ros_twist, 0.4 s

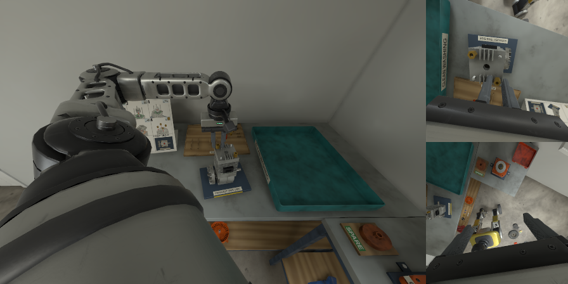R 346 -208 541, 0 0 -100, 0 -100 0, 110. L 333 357 204, 0 0 -100, -84 55 0, 21. Base. Head 53 42. Camera 90 67 555, 45 59 -67, 80 -60 0

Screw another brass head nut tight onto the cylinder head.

right_twist: {linear: {x: 0.000, y: 0.000, z: 0.000}, angular: {x: 0.00, y: 0.00, z: 0.00}}
right_gripper: {position: 0.110}
left_twist: {linear: {x: -0.001, y: 0.000, z: -0.001}, angular: {x: 0.02, y: 0.01, z: 2.06}}
left_gripper: {position: 0.021}
cmd_vel: {linear: {x: 0.000, y: 0.000}, angular: {z: 0.000}}
head: {pan: 0.00, tilt: 0.00}
